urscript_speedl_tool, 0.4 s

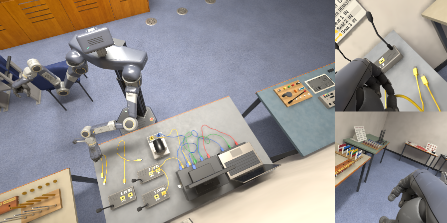R -987 1002 594, -17 88 -44, -87 -34 -35, 18, tips 15 24 124, 15 70 126, 6 44 74, -10 40 66, -21 39 59. L -522 1294 229, 5 99 -12, -28 13 95, 0, tips 18 -38 107, 19 -51 108, 7 -45 63, -10 -43 56, -22 -41 51. Base. Camera 1477, 0 90 43, 100 0 0

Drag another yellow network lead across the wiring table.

speedl(in_tool([-0.001, 0.000, 0.000, 0.00, 0.00, 0.00]), a=5) # right
rq_move(207) # right
set_thumb([0.000, 0.000, 0.000]) # right
set_index([0.000, 0.000, 0.000]) # right
set_middle([0.000, 0.000, 0.000]) # right
set_ring([0.000, 0.000, 0.000]) # right
set_little([0.000, 0.000, 0.000]) # right
speedl(in_tool([0.016, 0.167, 0.139, -0.16, 0.02, 0.00]), a=5) # left
rq_move(255) # left
set_thumb([0.000, 0.000, 0.000]) # left
set_index([0.000, 0.000, 0.000]) # left
set_middle([0.000, 0.000, 0.000]) # left
set_ring([0.000, 0.000, 0.000]) # left
set_little([0.000, 0.000, 0.000]) # left
set_base([0.000, 0.000, 0.000])
